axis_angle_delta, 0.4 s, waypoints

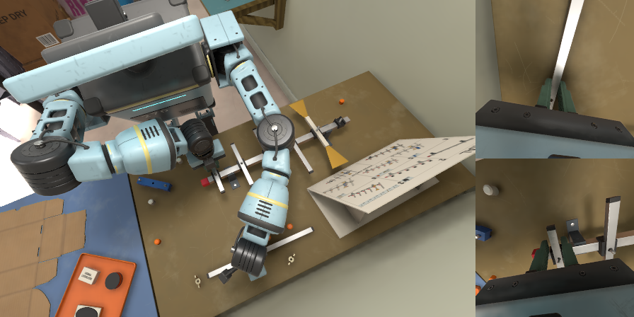R 346 87 93, 1 0 -100, -11 99 0, 25. L 660 126 15, 0 0 -100, -100 -8 0, 14. Base. Camera 664 148 779, -42 4 -91, 29 95 -9

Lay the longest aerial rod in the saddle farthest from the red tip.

right position: -0.5 -3.7 2.8; rotation: 0.01 0.03 1.00 12.5; gripper: 4.5
left position: -1.6 1.5 7.6; rotation: -0.02 -0.03 1.00 8.6; gripper: 0.0
base: 0.0 -0.1 0.0
